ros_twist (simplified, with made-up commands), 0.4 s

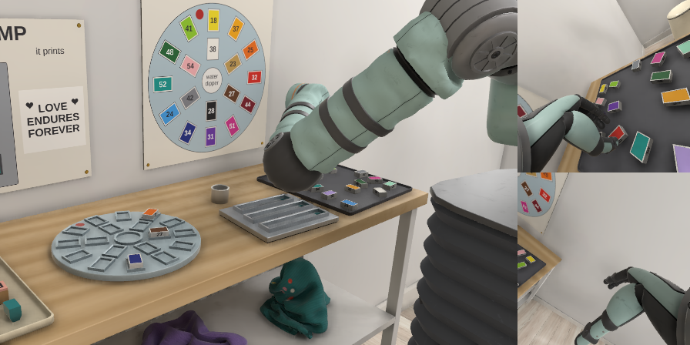R 506 -269 1109, 0 0 -100, 100 0 0, 81, tips 13 -10 103, 18 89 104, 3 90 105. L 533 80 840, 3 -2 -100, -79 61 -4, 24, tips 12 -21 104, 17 -58 105, 3 -58 105. Base. Camera -345 805 1199, 79 -53 -31, -55 -84 5

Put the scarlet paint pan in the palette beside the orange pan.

right_twist: {linear: {x: 0.000, y: 0.000, z: 0.000}, angular: {x: 0.00, y: 0.00, z: 0.00}}
right_gripper: {position: 0.081}
right_thumb: {thumb_x: 0.000, thumb_y: 0.000, thumb_z: 0.000}
right_index: {index_x: 0.000, index_y: 0.000, index_z: 0.000}
right_middle: {middle_x: 0.000, middle_y: 0.000, middle_z: 0.000}
left_twist: {linear: {x: -0.001, y: 0.004, z: -0.003}, angular: {x: 0.00, y: 0.00, z: 0.00}}
left_gripper: {position: 0.024}
left_thumb: {thumb_x: 0.000, thumb_y: 0.000, thumb_z: 0.000}
left_index: {index_x: 0.000, index_y: 0.000, index_z: 0.000}
left_middle: {middle_x: 0.000, middle_y: 0.000, middle_z: 0.000}
cmd_vel: {linear: {x: 0.000, y: 0.000}, angular: {z: 0.000}}
